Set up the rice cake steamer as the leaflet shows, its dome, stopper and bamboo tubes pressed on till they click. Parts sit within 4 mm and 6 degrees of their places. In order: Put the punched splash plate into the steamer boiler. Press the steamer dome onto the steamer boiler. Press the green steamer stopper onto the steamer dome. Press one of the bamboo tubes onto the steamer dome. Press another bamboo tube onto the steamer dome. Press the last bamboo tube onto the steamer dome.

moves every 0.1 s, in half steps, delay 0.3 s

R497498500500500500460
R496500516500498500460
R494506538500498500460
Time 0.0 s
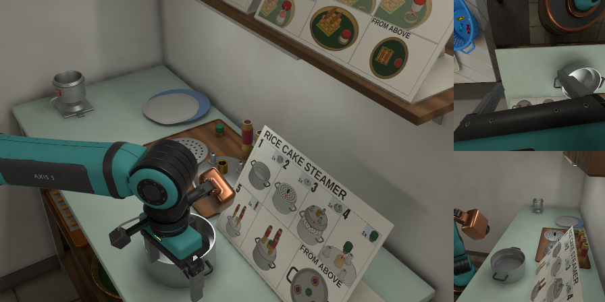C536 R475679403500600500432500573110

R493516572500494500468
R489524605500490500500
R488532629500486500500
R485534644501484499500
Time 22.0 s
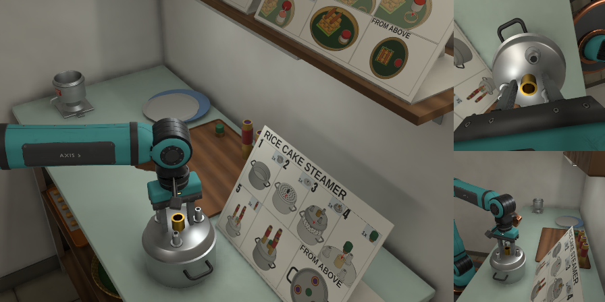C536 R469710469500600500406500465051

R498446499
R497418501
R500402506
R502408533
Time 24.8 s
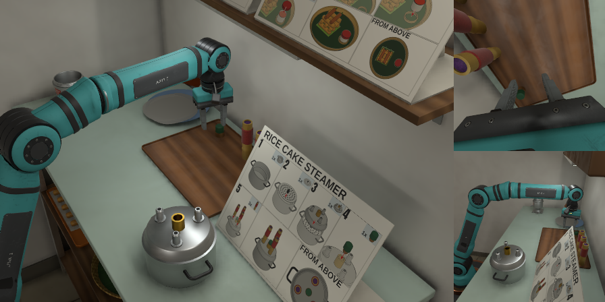C536 R488716584500600500406499465051

R507532560
R505520532
R501510513
hold
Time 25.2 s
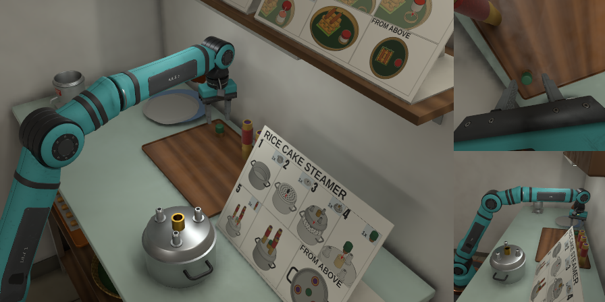C536 R491723602500600500406499465051

hold
hold
hold
hold
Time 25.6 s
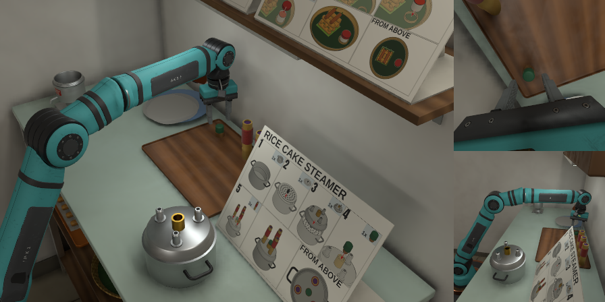C536 R491726605500600500406500465051

hold
R501498498
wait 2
R501516498
R501534498
R501546498
R499544497
R499530497
hold
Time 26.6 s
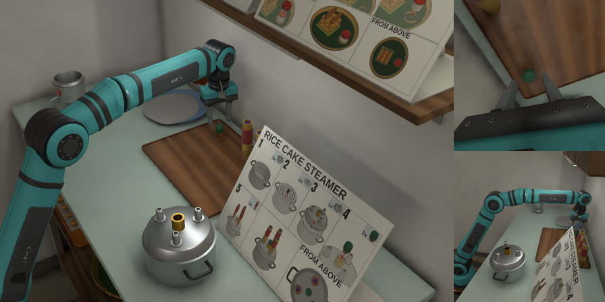C536 R492727605500600500406500465051

hold
R499498497500500500460
R499498497500500500460
R499496497500500500460
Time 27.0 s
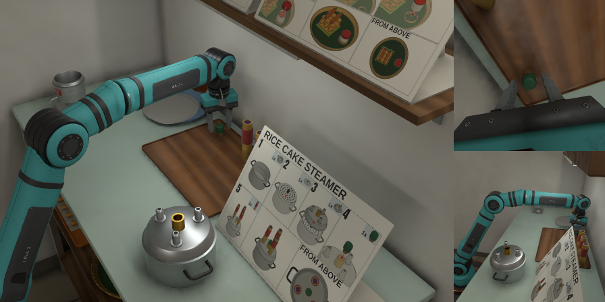C536 R492734605500600500406500465051

R498498499500500500473
hold
hold
hold
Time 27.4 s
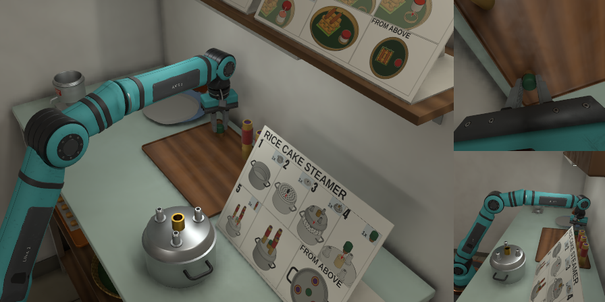C536 R492734605500600500406500465026

R499474497
R500450496
R496416481
R493398463
R488400431
R483412399
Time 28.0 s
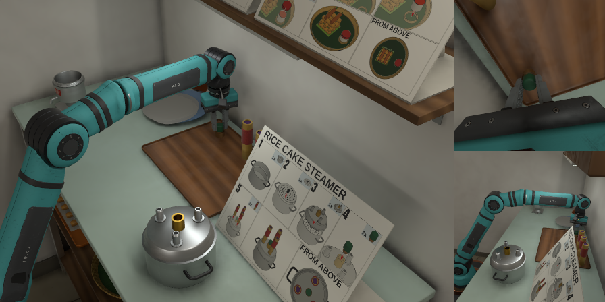C536 R492732605500600500407500465026

R480434374
R477450358
R475462353
R474468351
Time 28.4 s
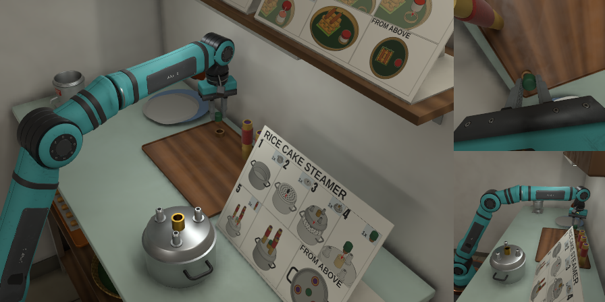C536 R491717597500600500407500464026

R474470351
R474470351
R474470351
R472470350
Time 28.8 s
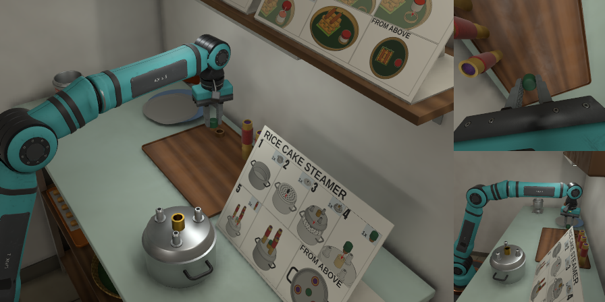C536 R488711579500600500407500464026

R472470350
R472470352
R473470352
R473470352
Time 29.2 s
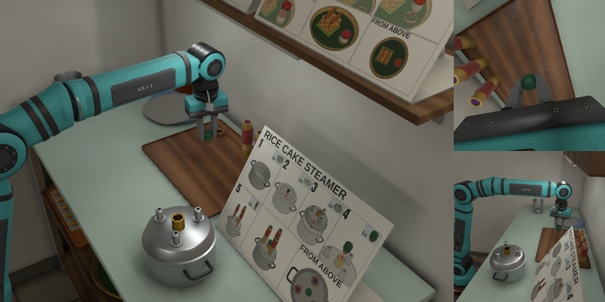C536 R484707553500600501407500464026

R474470351
R474470351
R474470351
R474470352
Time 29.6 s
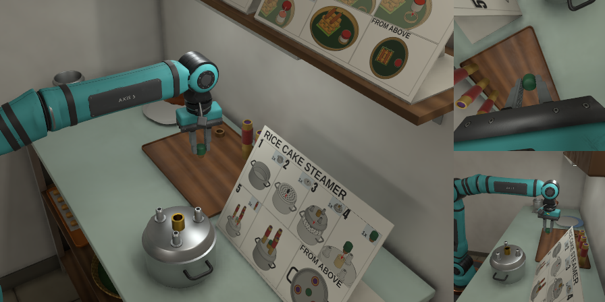C536 R480703531500600501407500464026

R472470352
R472470352
R474472352
R475474355
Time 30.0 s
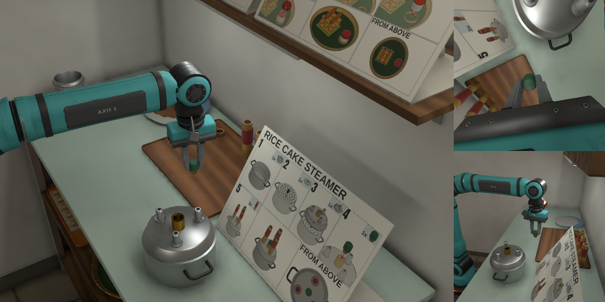C536 R477699511500600501407500464026

R477480367
R479492382
R484504414
R488512442
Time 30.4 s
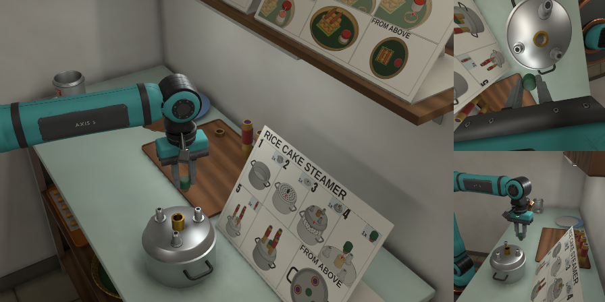C536 R472694486500600501407500464026

R494512470
hold
R498502495
hold
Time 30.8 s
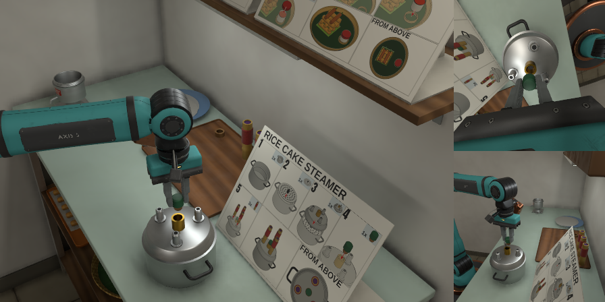C536 R470694471500600501407500465026

hold
hold
hold
hold
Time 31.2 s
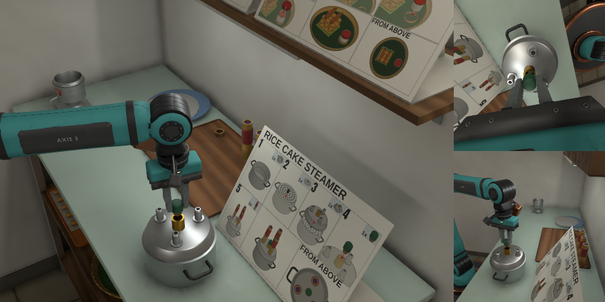C536 R470696469499600500406500465026

R496496500
R495496502
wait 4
R498508499
R498518499
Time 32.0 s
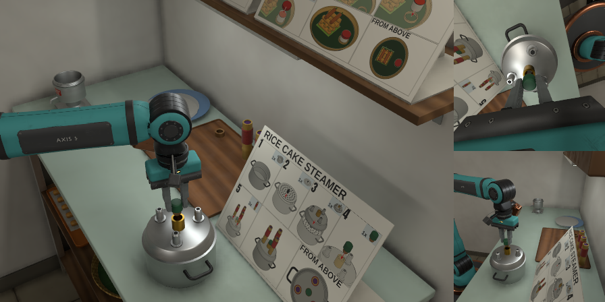C536 R469696469500600500407500465026

R498526499
R496528499
R496530499
R496528499
R497528501
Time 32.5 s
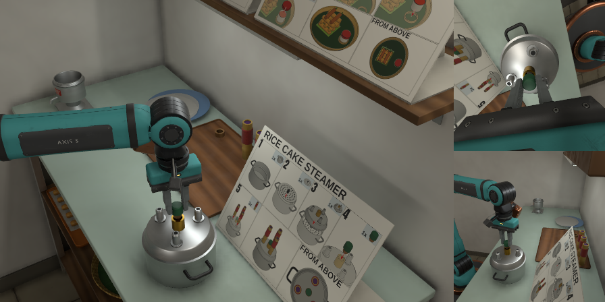C536 R469698469500600500406500465026

R497526501
R497526501
hold
hold
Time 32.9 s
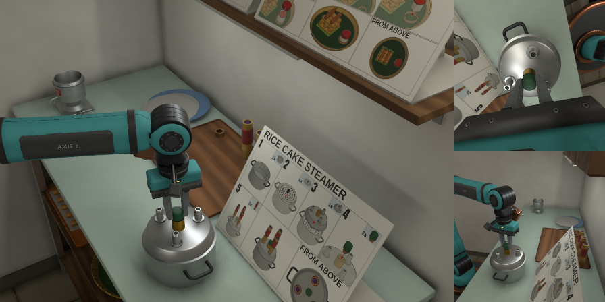C536 R469702469500600500406500465026

hold
hold
hold
R496510499
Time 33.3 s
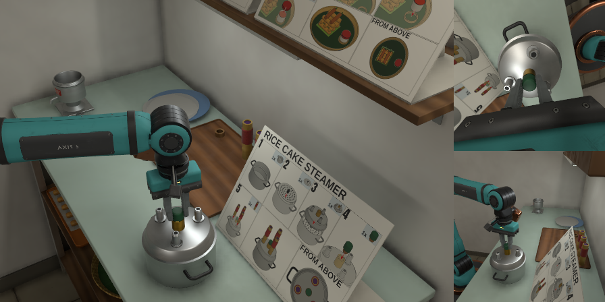C536 R469703469500600500407500464026

R496504499
R496498499
R496494500
R496492500
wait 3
R496492500500500500524
hold
hold
R498498499
R498486499
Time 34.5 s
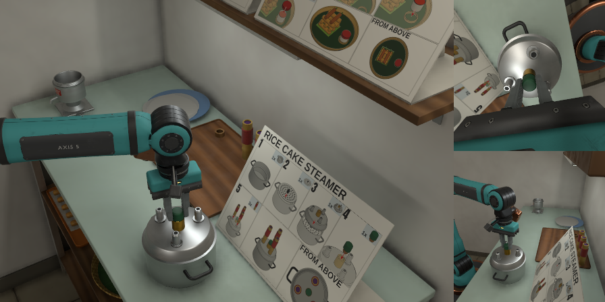C536 R469703469500600500406500465026

R498464499
R497444501
R499432504
R507438522
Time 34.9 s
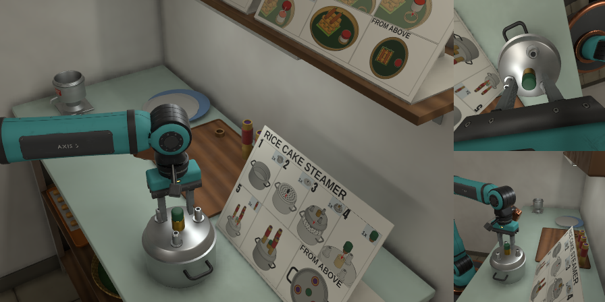C536 R469702469500600500407500465050

R521452553
R535470588
R546484616
R553494631
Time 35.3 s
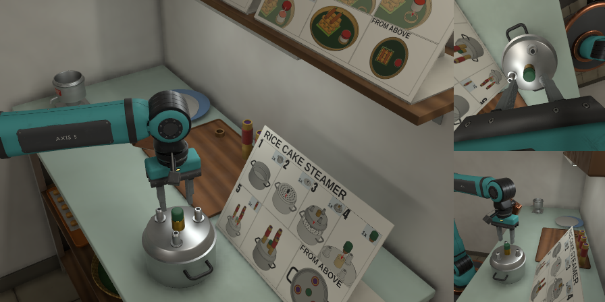C536 R470693470500600500407500465050

R554500638
R555506643502498501500
R556508645502496501500
R556512645502494501500
